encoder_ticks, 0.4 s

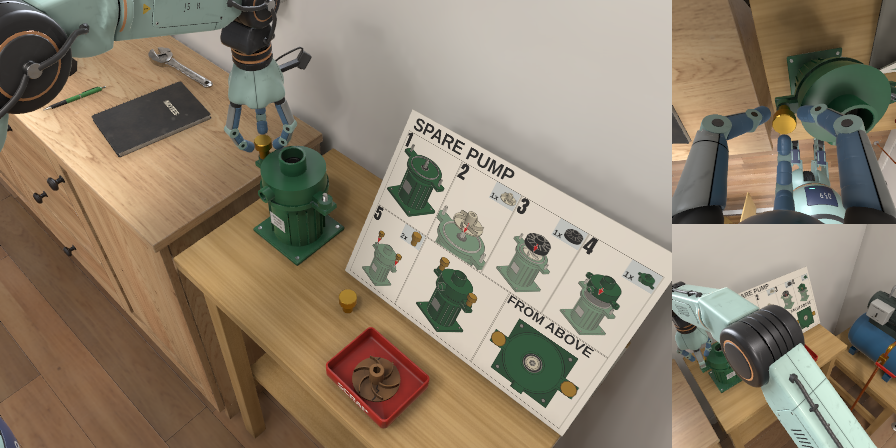R joints -20 43 60 -3 69 137, 580 219 958, -1 0 -100, -43 -90 1, 36, tips 0 -26 147, 23 13 147, -23 14 147. Torso joints 257. Camera 274 -511 1625, 34 56 -75, 84 -54 -2
1816,2541,2736,2012,2829,3608,36,0,-26,147,23,13,147,-23,14,147,257

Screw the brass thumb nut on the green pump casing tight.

1816,2540,2740,2010,2824,3165,28,0,-21,147,19,11,147,-19,10,147,257
